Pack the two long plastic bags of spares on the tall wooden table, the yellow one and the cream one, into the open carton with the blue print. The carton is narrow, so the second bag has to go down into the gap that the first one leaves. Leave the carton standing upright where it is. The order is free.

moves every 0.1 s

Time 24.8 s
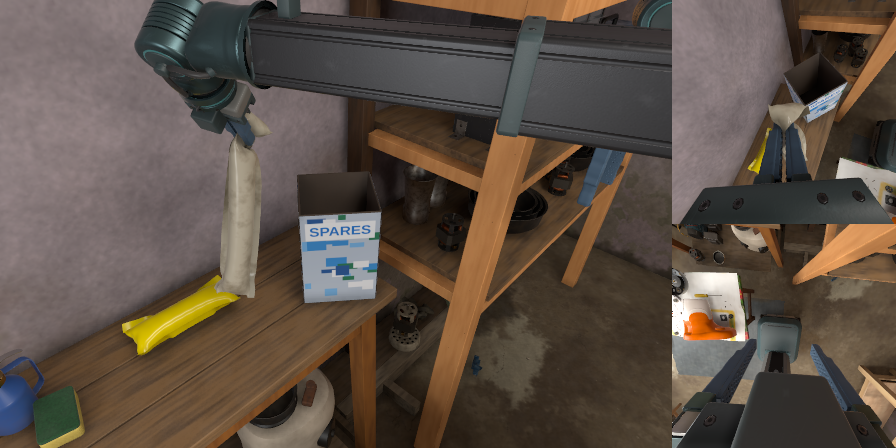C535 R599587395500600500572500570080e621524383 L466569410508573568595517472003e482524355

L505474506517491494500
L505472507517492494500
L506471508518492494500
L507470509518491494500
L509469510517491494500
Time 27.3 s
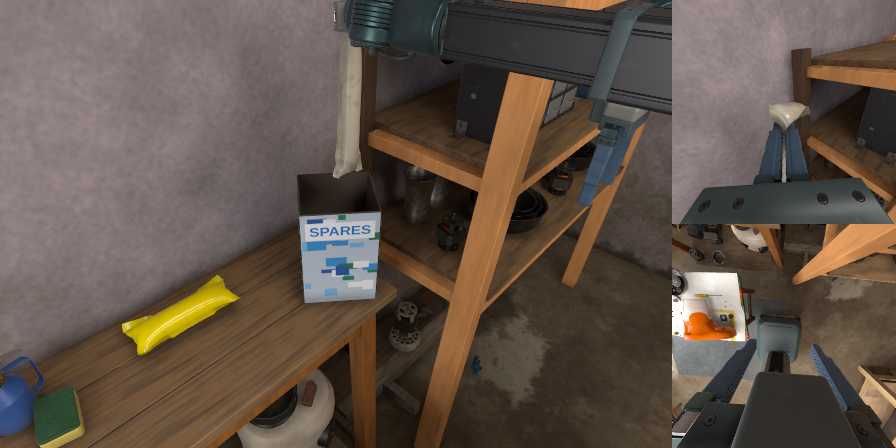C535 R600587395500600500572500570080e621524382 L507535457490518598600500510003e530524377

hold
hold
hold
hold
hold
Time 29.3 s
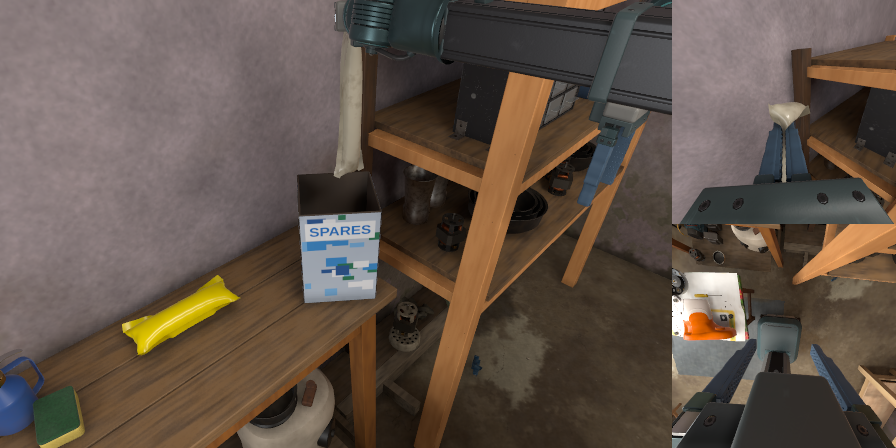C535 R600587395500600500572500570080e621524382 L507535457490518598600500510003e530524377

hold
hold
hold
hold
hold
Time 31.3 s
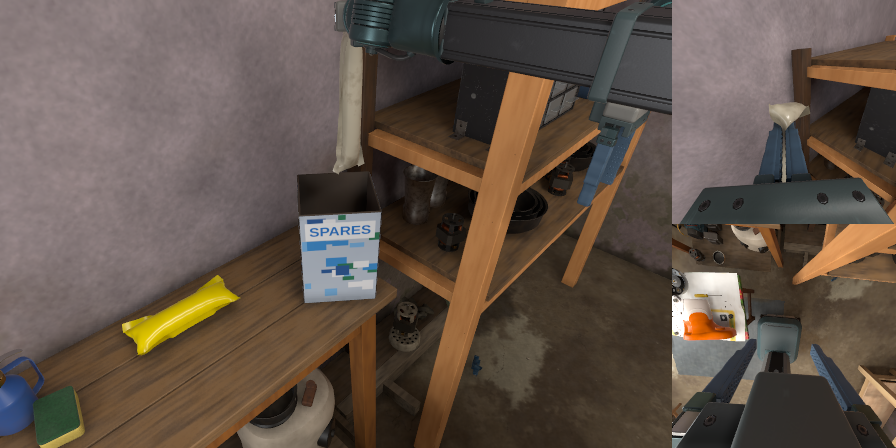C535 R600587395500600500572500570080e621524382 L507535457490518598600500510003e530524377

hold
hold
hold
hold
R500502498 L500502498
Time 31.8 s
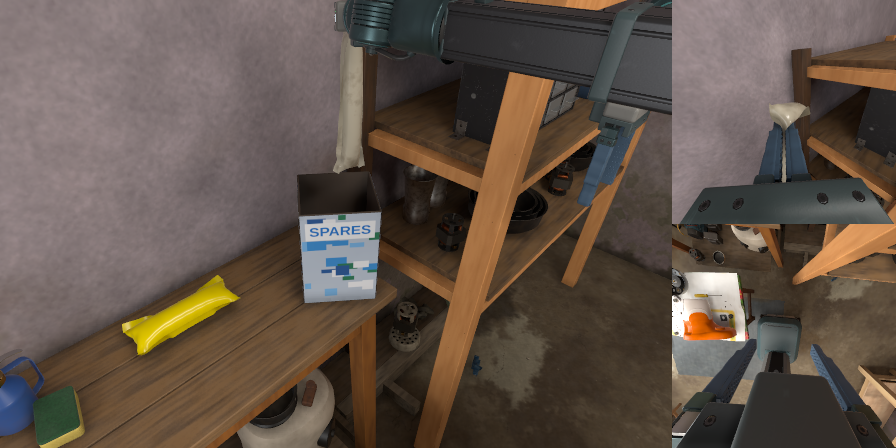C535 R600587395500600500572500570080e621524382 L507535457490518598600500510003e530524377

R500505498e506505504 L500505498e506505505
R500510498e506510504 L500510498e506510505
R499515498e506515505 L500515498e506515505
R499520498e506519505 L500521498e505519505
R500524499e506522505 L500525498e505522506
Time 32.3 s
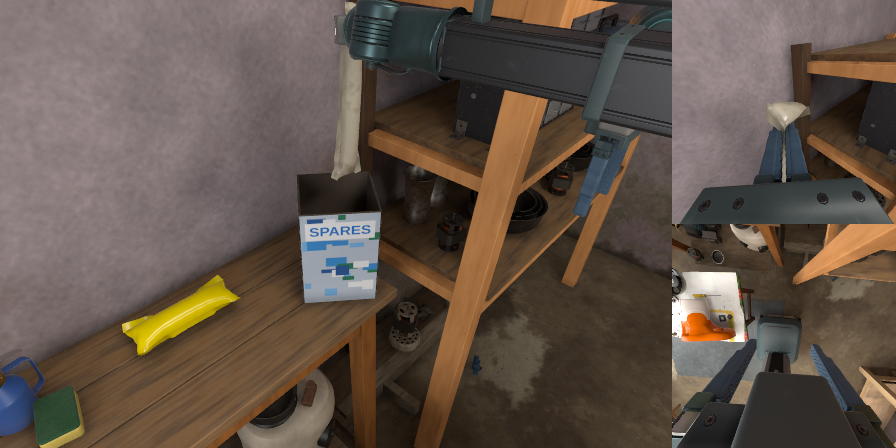C535 R599592395500600500572500570080e621530382 L507540457490518598600500510003e530530377

R500528499e506523504 L500529498e505523506
R500530498e506523504 L500530498e505523506
R500531498e506523504 L500529498e505523506
R500530498e506523504 L500527498e505523505
R500530498e506523504 L500527498e505523505
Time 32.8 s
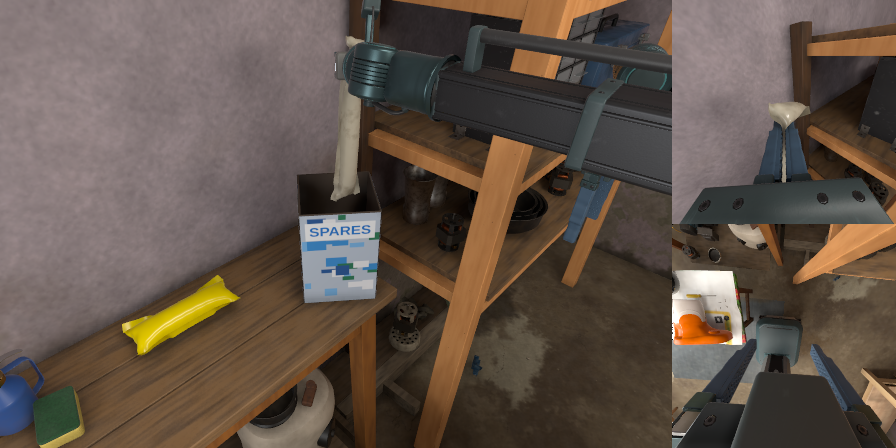C535 R599604395500600500572500570080e621542383 L507553457490519598600500510003e530542377

R500530498e506523504 L500527498502500500500e505523505
R500530498e506523504 L500526498e505523505
R500530499e505523504 L500526498e505523505
R500530499e505523504 L500527498e505523505
R500529498e505523504 L499526498e505523505
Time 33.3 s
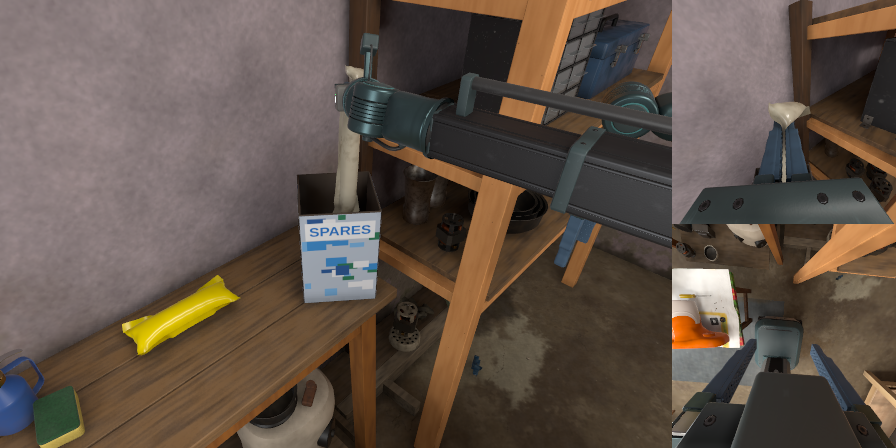C535 R599617395500600500572500570080e621555383 L507566457491519598600500510003e531555377

R500529498e505523504 L499526498e505523505
R500530498e505523504 L500527498e505523505
R500529499e505523504 L500527498e505523505
R500530499e505523504 L500527498e505523505
R500529498e505523504 L500526498e505523505
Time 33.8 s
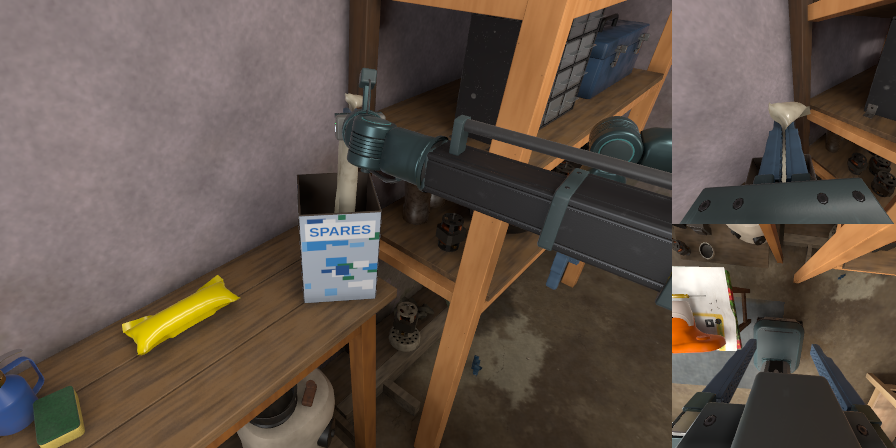C535 R600630395500600500572500570080e621567383 L507579457490519598600500510003e530567377

R499530498e505523504 L500527498e505523505
R500529498e505523504 L500526498e505523505
R500530499e505523504 L500527499e505523505
R500529499e505523504 L500526498e505523505
R500525498e505523504 L500522498e505523504
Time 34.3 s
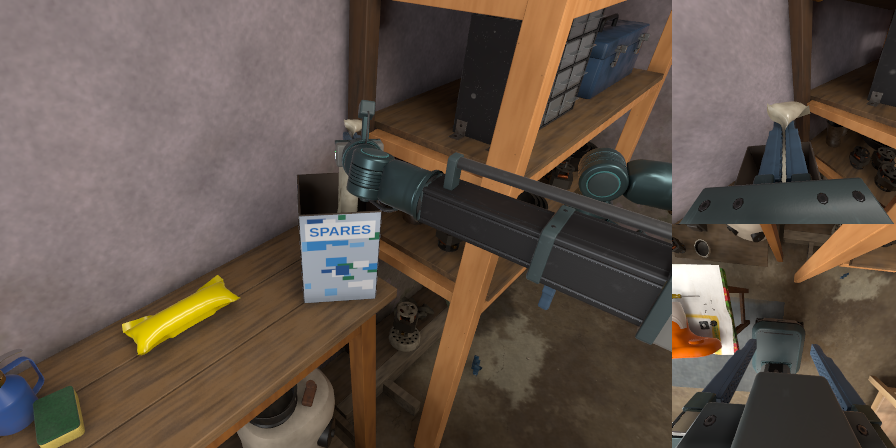C535 R599642395500600500572500570080e621580383 L507591457490519598600500510003e531580378

R500520498e505520503 L500517498e505520504
R500513498e505513504 L500512498e505513504
hold
hold
hold
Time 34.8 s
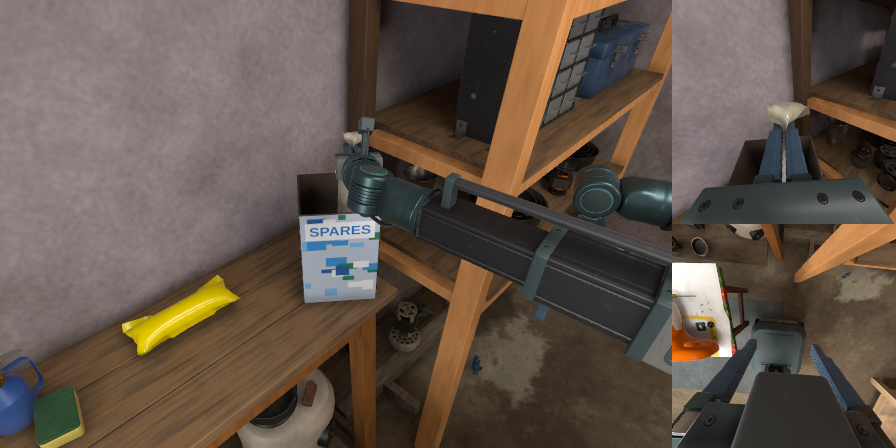C535 R600648395500600500572500570080e621586383 L507596457490517598600500510003e531586377

hold
hold
hold
hold
hold
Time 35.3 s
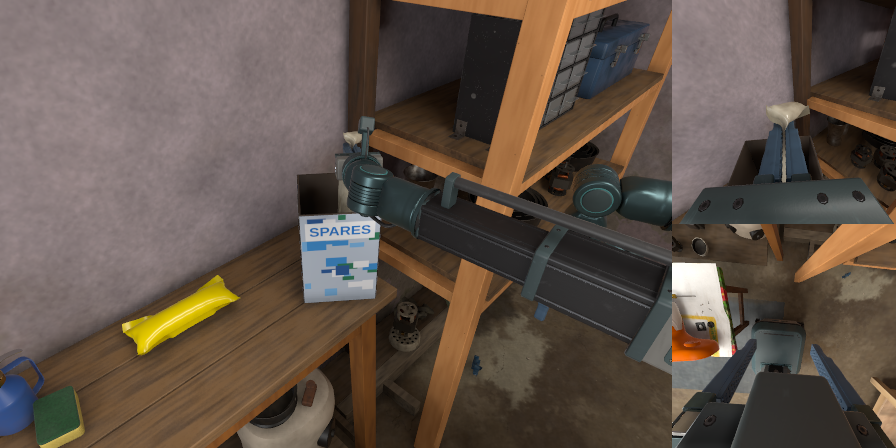C535 R600648395500600500572500570080e621586383 L507596457490518598600500510003e531586377

hold
hold
hold
hold
hold
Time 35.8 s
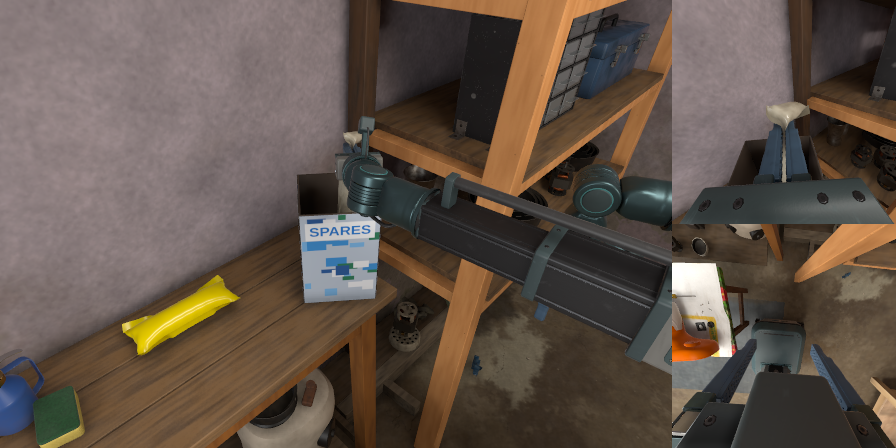C535 R600648395500600500572500570080e621586383 L507596457490518598600500510003e531586377

hold
hold
hold
hold
hold
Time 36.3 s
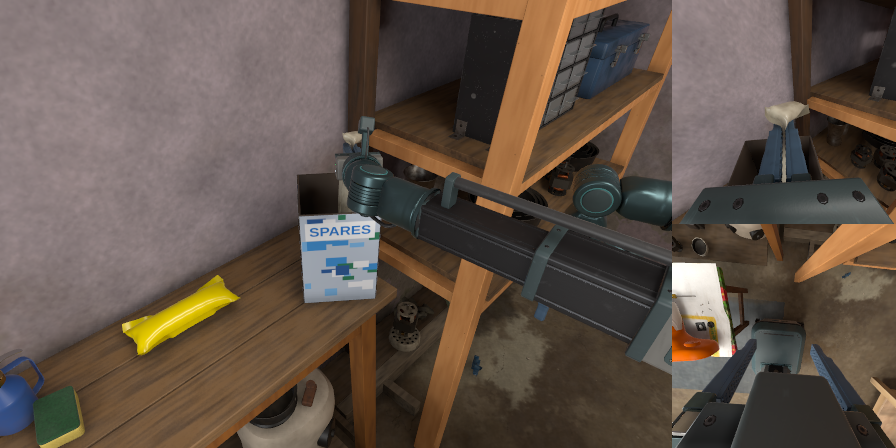C535 R600648395500600500572500570080e621586383 L507596457490518598600500510003e531586377

L501512498496500499500
L502523497490500499500
L503531497486500499500
L503536497484500499500
L503538498482500498500
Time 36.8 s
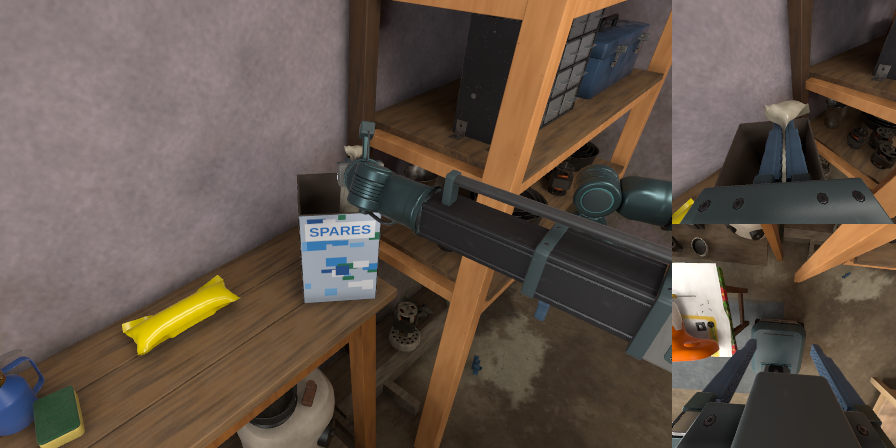C535 R600648395500600500572500570080e621586383 L509607456491535593600500509003e531586380

L502538500482500498500
L501536505482500498500
L499535511482500499500
L498533514482500499500
L498532514483500498500
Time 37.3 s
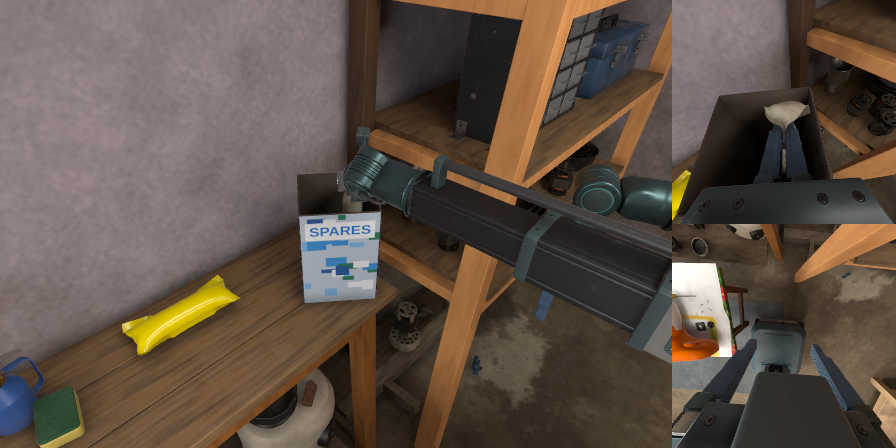C535 R600648395500600500572500570080e621586383 L509622460492559580600500509003e530586392

L498530514483499498500
L499528514483499498500
L499526513483500499500
L499524509483500499500
L499522504483500498500
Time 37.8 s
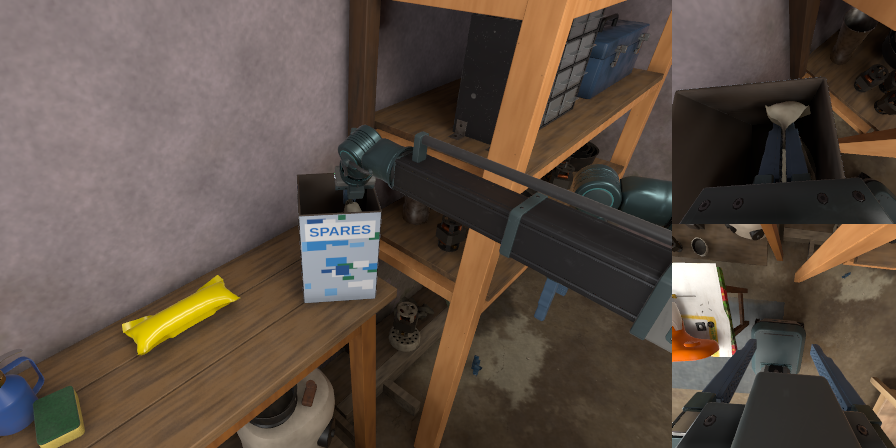C535 R600648395500600500572500570080e621586383 L508637468494583555600500510003e526586413

L500520500483500498500
L500517499483500498500
L500515498484500499500
L500511498486500499500
L499507498490500499540
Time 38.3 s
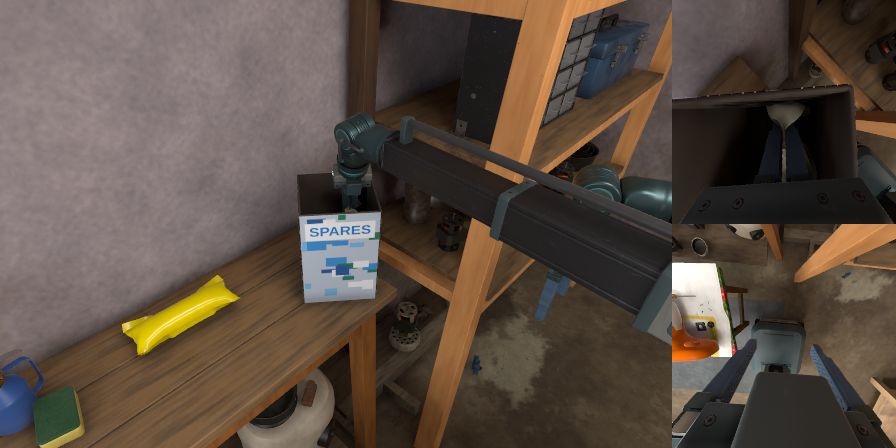C535 R600648395500600500572500570080e621586383 L508645468497596528600500510003e524586429

L491504498495500502540
L485501497498500505540
L488501498500500504540
L495500499501500501540
L499501499501500500540
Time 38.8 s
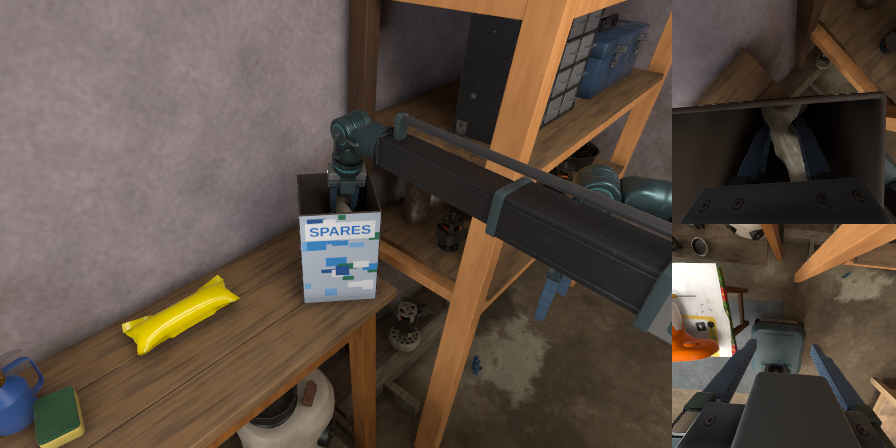C535 R600648395500600500572500570080e621586383 L504646468493597523599505510040e522586432

hold
hold
hold
hold
hold
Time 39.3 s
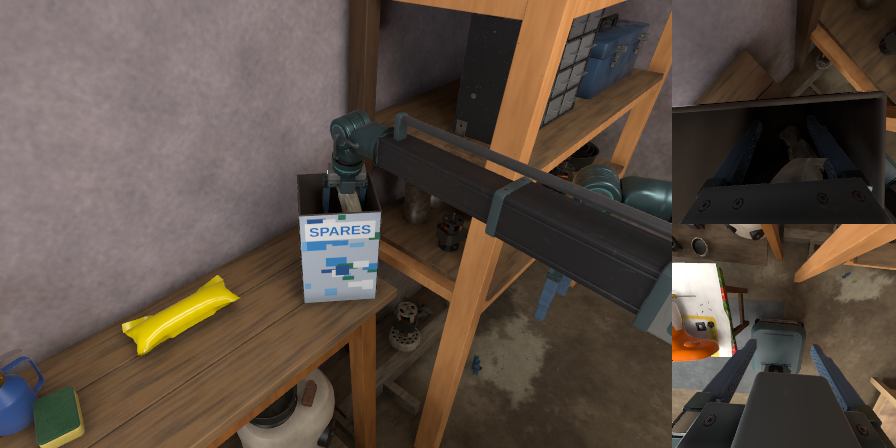C535 R600648395500600500572500570080e621586383 L504646468493597524599505510066e522586431

hold
R500498499 L499498499
R500493499e505493504 L499493499e505493505
R500485499e505485504 L500486498e505485505
R500478498e505480504 L500478498e506480505
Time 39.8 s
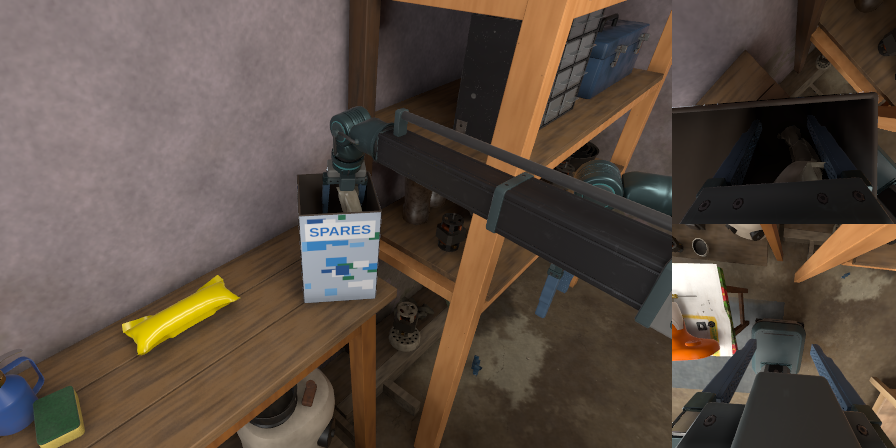C535 R600645395500600500572500570080e621583383 L504643468493597524599505510066e522583431

R500472498e505477504 L500472498e506477503
R499471498e505477504 L500471499e506477503
R499471499e505477504 L500472499e506477504
R500471499e505477504 L500472499e505477505
R500470499e506477504 L500471499e505477505
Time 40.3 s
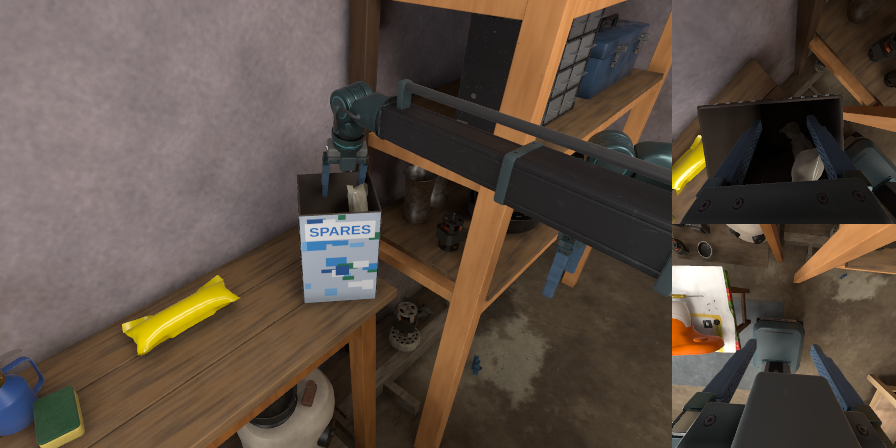C535 R599633395500600500572500570080e621570383 L504630468493597525599505510066e522570431

R500470498e505477504 L500471498e505477505
R500471498e505477504 L500472498e505477506
R500471498e505477504 L500472498e505477506
R500471498e505477504 L500472499e505477506
R500473499e505477504 L500475499e505477508
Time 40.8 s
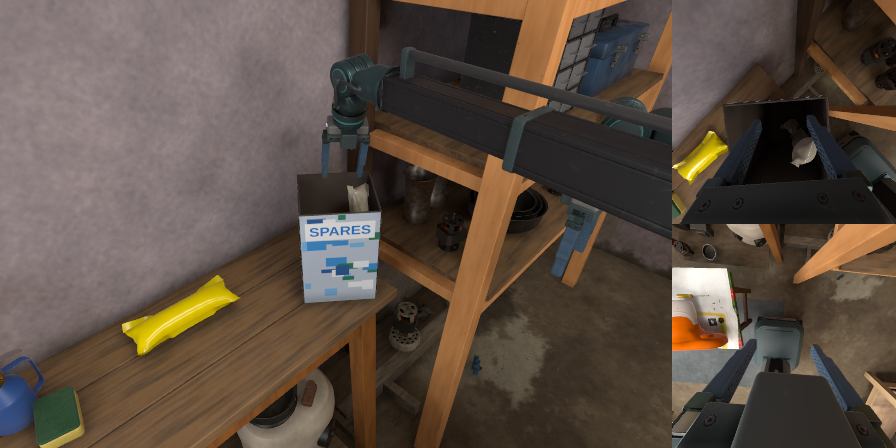C535 R599620395500600500572500570080e621558382 L504618468493597525599505510066e522558430

R500479499e505479504 L499480499e504479510
R500487499e505487504 L499488498e504487508
L500497498
R499501498
hold
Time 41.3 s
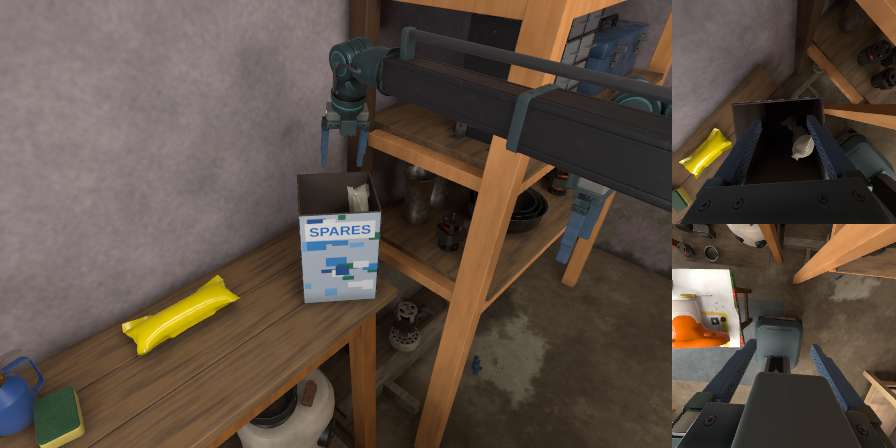C535 R599614395500600500572500570080e621552383 L504612468493597524599505510066e522552431

hold
hold
hold
hold
hold
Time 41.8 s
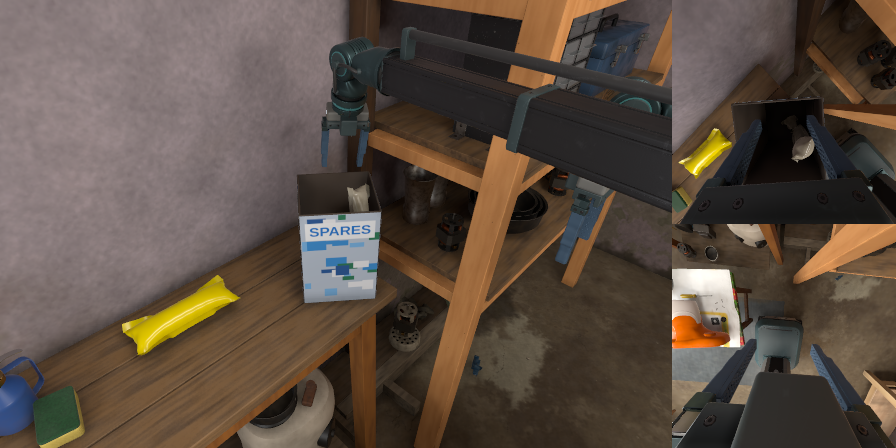C535 R599614395500600500572500570080e621552383 L504612468493597524599505510066e522552431

hold
hold
hold
hold
hold
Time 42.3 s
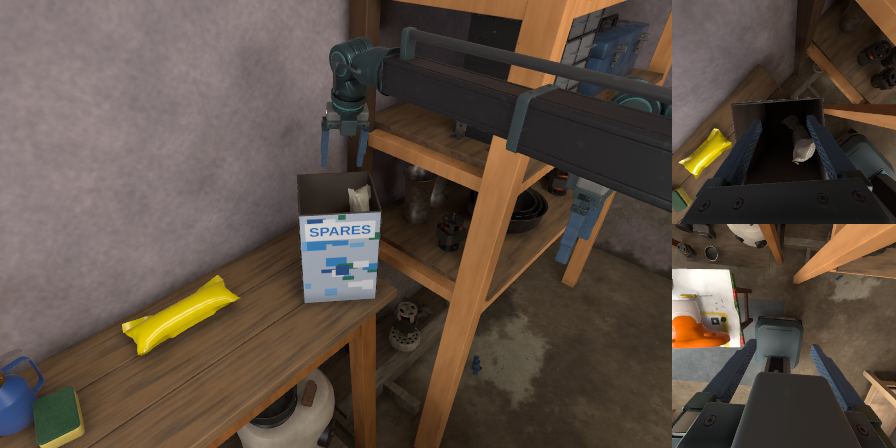C535 R599614395500600500572500570080e621552383 L504612468493597524599505510066e522552431

hold
hold
hold
hold
hold
L488501492499503503500
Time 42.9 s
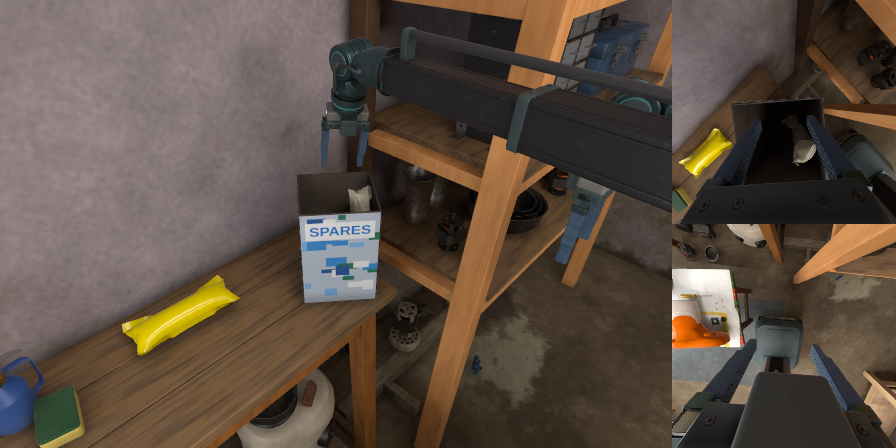C535 R599614395500600500572500570080e621552383 L504612468493597524599505510066e522552431

L476500486499506505500
L463500479498509508500
L457499475498511509500
L453498474498511510500
L453498474498511511493
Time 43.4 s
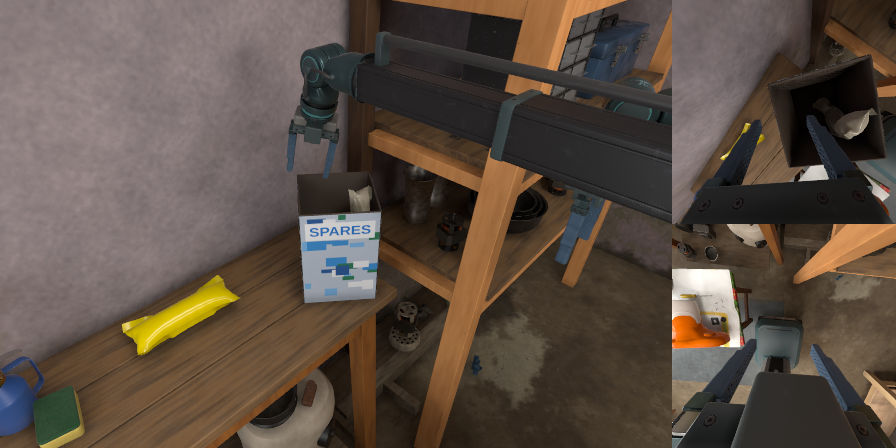C535 R599615395500600500572500570080e621552383 L483612457482596522598520492066e511552423

L453497474498511511500
L453497473497511511500
L453496474497511510500
L453496474498512510493
L454495474498512510500
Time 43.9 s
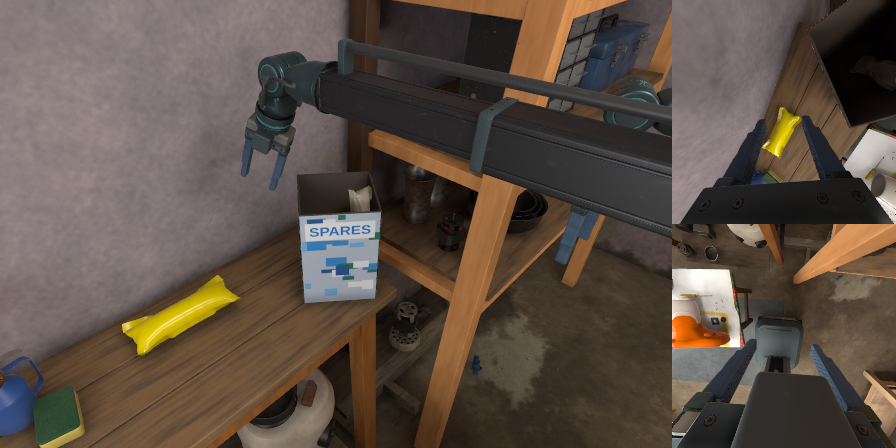C535 R599615395500600500572500570080e621552383 L459609444469592523588537471052e496552412

L454495474498511511493
L454495474498511511500
L453494474498511511493
L454494475498511510500
L454494475498511510493
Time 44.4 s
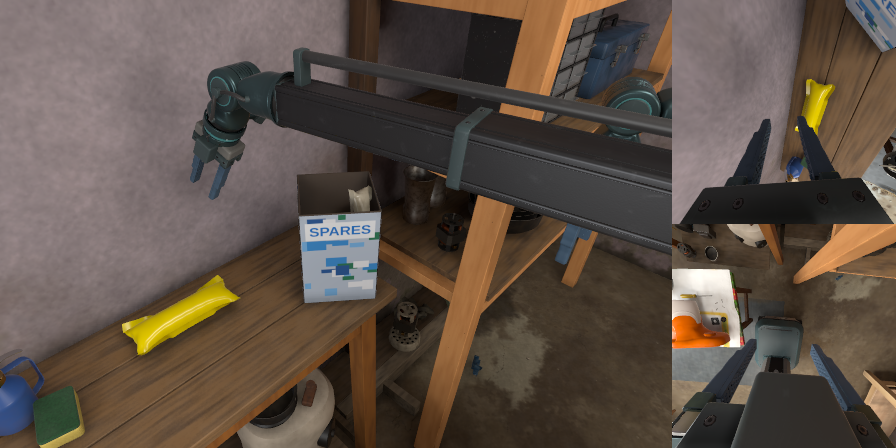C535 R599615395500600500572500570080e621552383 L435606431458586527572550453032e481552399

L454493475497511510500
L456493475497511510493
L463495479498509509500
L474496484499506506493
L486499492500503503500
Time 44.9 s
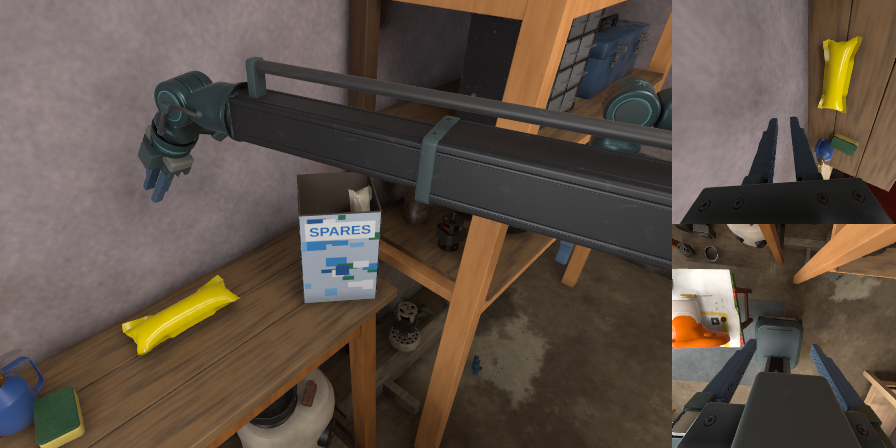C535 R599615395500600500572500570080e621552383 L416602421450581531556558440017e468552387

L495501496500501501493
hold
L501502498500500500497
hold
L500503498500500500497
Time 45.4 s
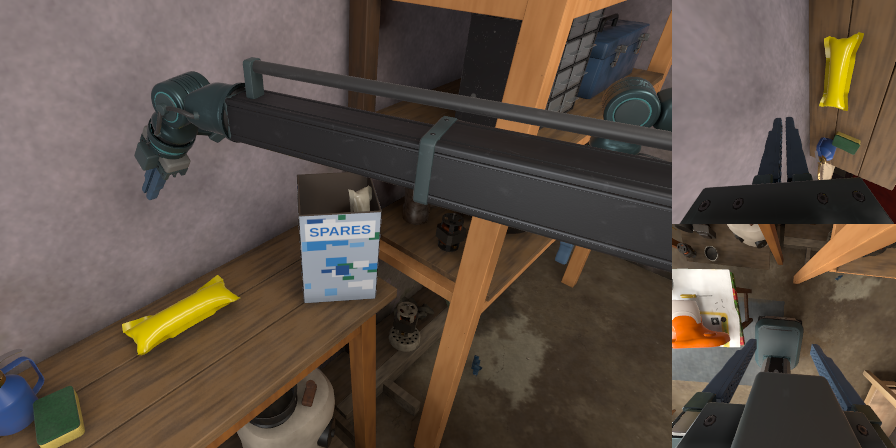C535 R599615395500600500572500570080e621552383 L416602421450580531555558440000e467552386

R500502498 L500505499
R500506498e505506504 L500508499e506506506
R500511499e505511504 L500513499e506511505
R500516499e505516504 L499518498e506516505
R500520499e505520504 L499522498e505520505
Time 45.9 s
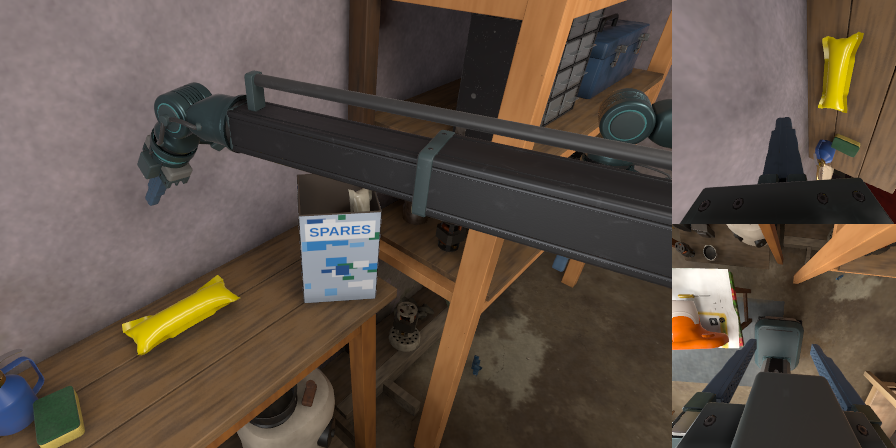C535 R599620395500600500572500570080e621556383 L416607421450581531555558440000e467556387

R500524498e505521504 L500526498e504521505
R500527498e505523504 L500529498e503523506
R500530498e505523504 L500532498e502523507
R500530498e505523504 L500531499e503523507
R500530499e505523504 L500530499e504523506
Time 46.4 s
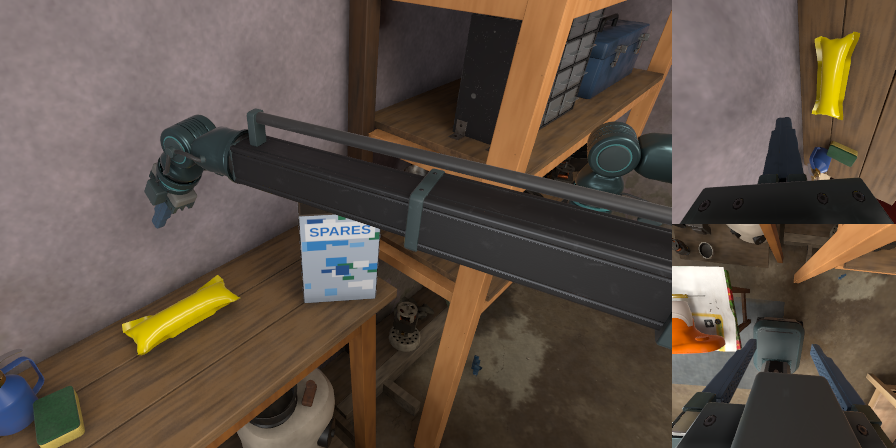C535 R600632395500600500572500570080e621568383 L416620421451582531556557440000e466568387

R500529499e505523504 L500529498e505523505
R500530499e504523504 L500530498e504523505
R499530498e504523504 L500530498e504523505
R500530498e504523504 L500530499e505523505
R500530498e505523504 L500529499e505523505
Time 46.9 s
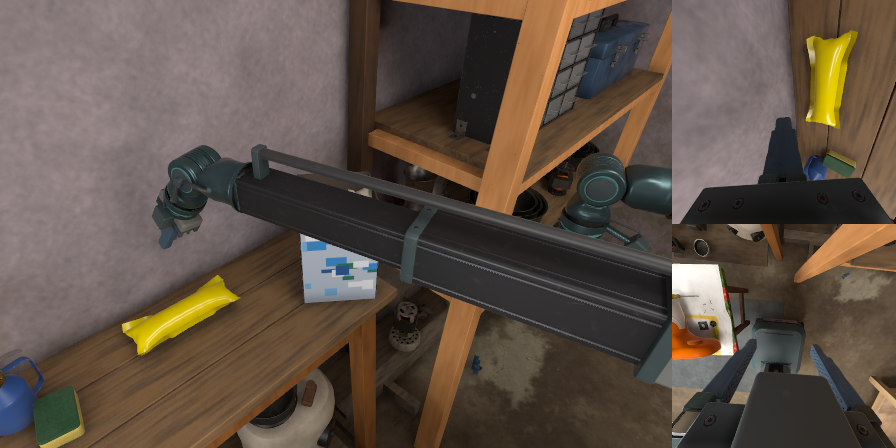C535 R600644395500600500572500570080e621581383 L416632421451582530556556439000e466581387

R500530499e505523504 L500529499e505523505
R500530499e504523504 L500530498e505523505
R500530499e504523504 L500530498e504523505
R500530498e504523503 L500529498e505523505
R499530498e504523503 L500529499e505523505
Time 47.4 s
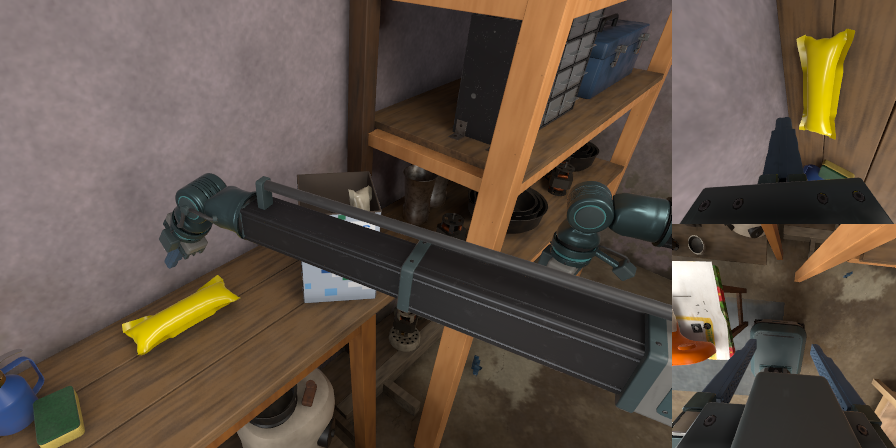C535 R600657395500600500572500570080e622593383 L416645421451582530556556440000e466593387

R500530498e504523503 L500529499e505523505
R500530499e504523504 L500530499e504523505
R500529499e505523504 L500529498e505523504
R500529499e504523504 L500529498e505523504
R500530499e504523503 L500529498e504523504
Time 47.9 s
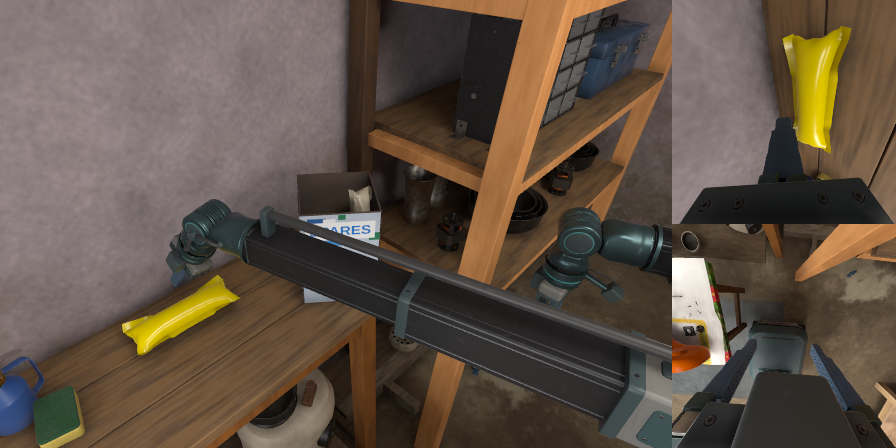C535 R600669395500600500572500570080e622606383 L416657421451582531556556440000e467606387

R500530499e504523503 L499529499e504523505
R499530498e504523503 L499530499e504523505
R500530498e504523503 L500529499e504523505
R500528499e504523503 L501527499e506523504
R500524499e504523503 L500524499e508523502
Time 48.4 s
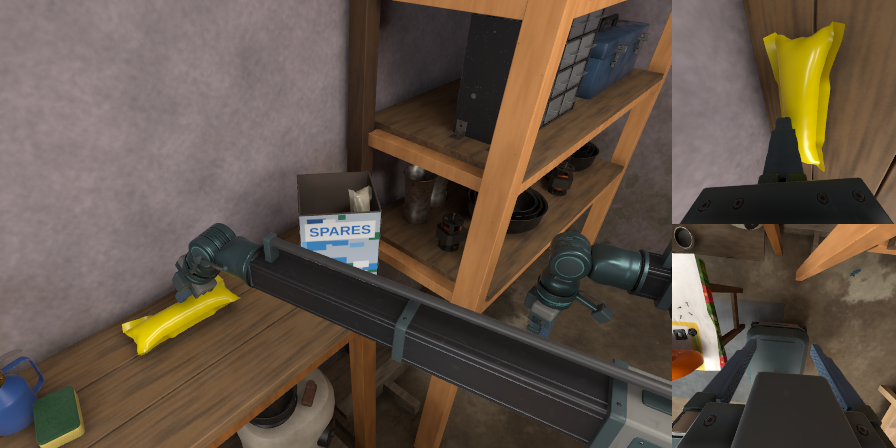C535 R599682395500600500572500570080e622618383 L416670421450581531556557440000e467618387

R500518499e504518503 L500519498e507518502
R500511498e504511503 L500512498e506511503
R500504499e504504503 L500507498e505504504
R499502499
hold
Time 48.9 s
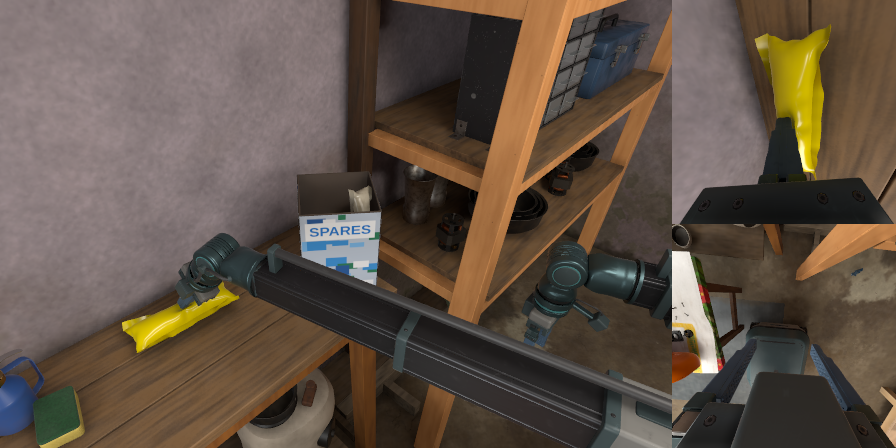C535 R600686395500600500572500570080e622623383 L416673421449580532555559440000e468623387

R499501499
hold
L499505499
hold
hold
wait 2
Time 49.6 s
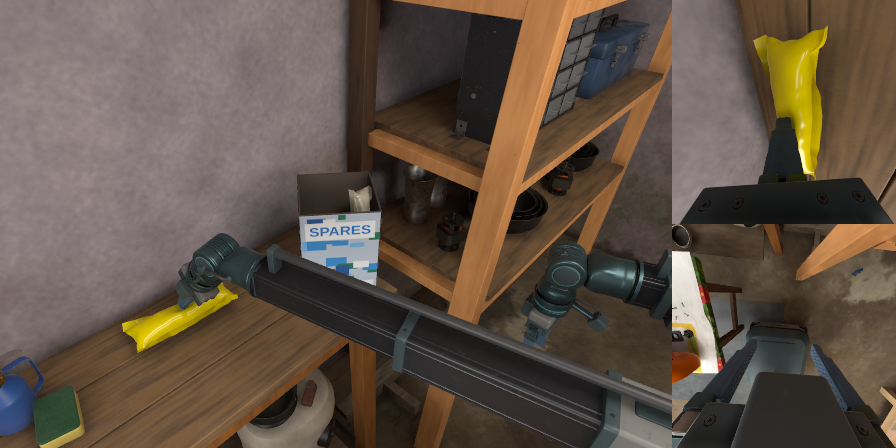C535 R600686395500600500572500570080e622624383 L416673421449580532555558440000e468624387

hold
hold
hold
hold
hold
hold
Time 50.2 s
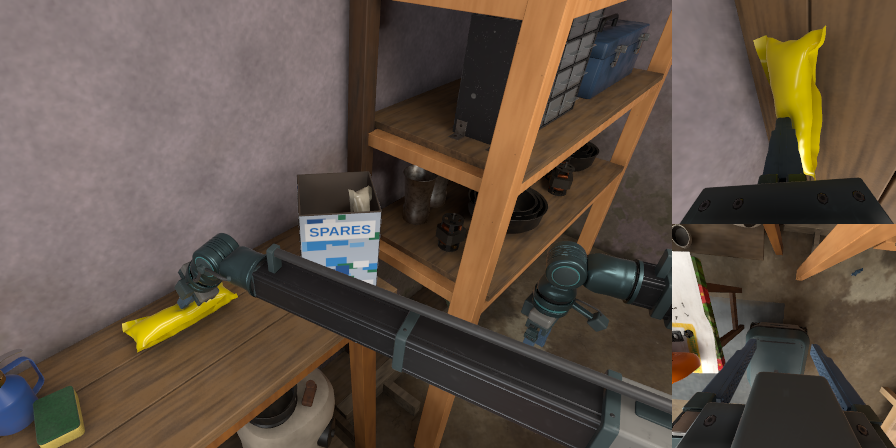C535 R600686395500600500572500570080e622623383 L416673421449580532555558440000e467623387

L503504492
L508504484
L513504474
L517504467
L519504464
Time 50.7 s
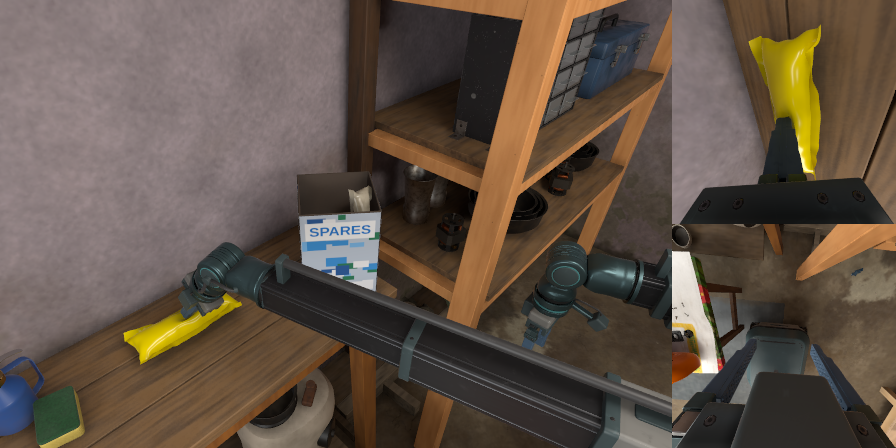C535 R599686395500600500572500570080e622623383 L421673412449580532555558440000e473623379

L520504465
L517504468
L514503473500500500540
L508496483503500505540
L503488493506500510540
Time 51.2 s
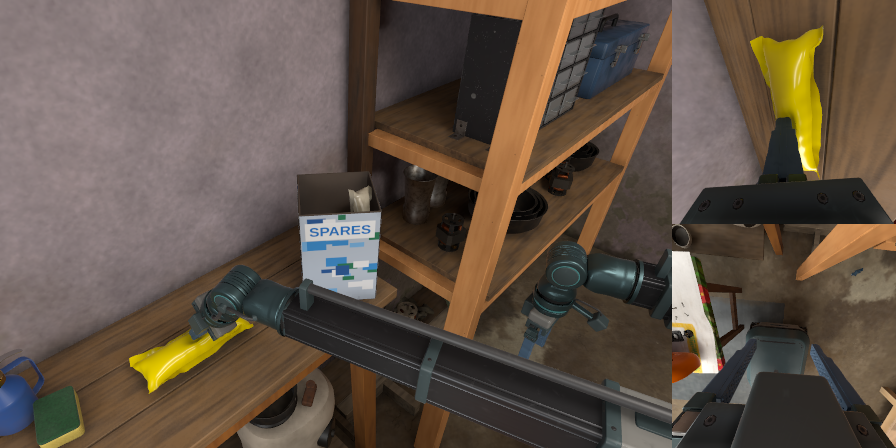C535 R600686395500600500572500570080e622624383 L428672399448579532554559441000e482624365

L501482498508500512540
L500482498508500512540
L500488498505500508540
L500497499502500504534
L500502500501500501500
